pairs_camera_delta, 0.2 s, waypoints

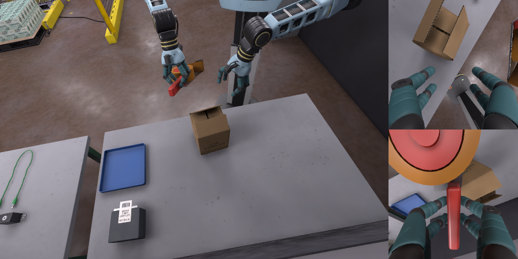R -63 -193 717, 17 78 60, 94 6 -35, 15, tips 19 -15 130, 19 17 131, -19 17 131, -19 -15 131. L 144 -180 713, -22 53 82, -64 -71 28, 66, tips 19 41 131, 19 -41 131, -19 -41 131, -19 41 131. Base. Camera 817, -11 -52 -85

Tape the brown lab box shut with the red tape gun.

R: position x=-49 y=+24 z=-20 rotation rx=-15.9 ry=-0.9 rz=-4.4 grip=-15 thumb thumb_x=+0 thumb_y=+26 thumb_z=-14 index index_x=+1 index_y=-40 index_z=-27 middle middle_x=+1 middle_y=-39 middle_z=-25 ring ring_x=+0 ring_y=+37 ring_z=-25 | L: position x=-34 y=+46 z=-18 rotation rx=-8.7 ry=+3.6 rz=+15.4 grip=+1 thumb thumb_x=+0 thumb_y=+0 thumb_z=+0 index index_x=+0 index_y=+0 index_z=+0 middle middle_x=+0 middle_y=-1 middle_z=+0 ring ring_x=+0 ring_y=+0 ring_z=+0 | base forward=+0 left=+0 turn_left=+0.0
